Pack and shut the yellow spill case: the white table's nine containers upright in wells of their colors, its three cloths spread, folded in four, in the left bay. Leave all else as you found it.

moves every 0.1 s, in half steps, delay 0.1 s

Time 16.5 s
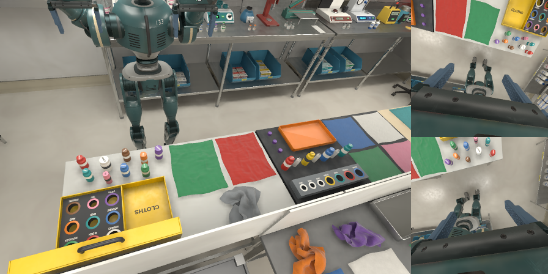C552 R406603437499600500404499470110e348572478 L503590430499600500405499470110e516571494

R502502501501506496500
R503504500502510491500
R504504501503514490500
R506506502506520487500
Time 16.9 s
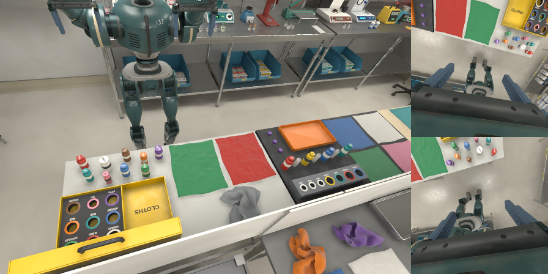C552 R406603437503600501403503474110e347572478 L503590430499600500405499470110e516571494

R509508502508524481500e484508510
R510508503511528478500
R513506503512534476500
R516506503516540472500
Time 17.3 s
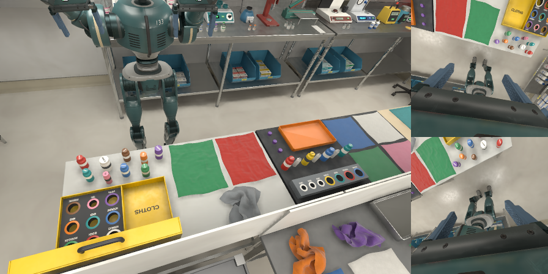C552 R408605438516599505402516492110e344574479 L503590430499600500405499470110e516571494

R516506503522542468500e470520511
R517502501526546467500e470520514
R523498501530550465500e468526513
R524492499537554463500e467530511
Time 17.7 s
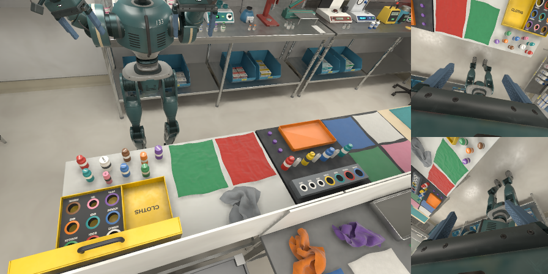C552 R412606438540591511411536527110e338578482 L503590430499600501405499470110e516571494

R522488495545556459500e465534510
R522482492552556457500e464538509
R520478488559556455500e464542509
R517472483567556455500
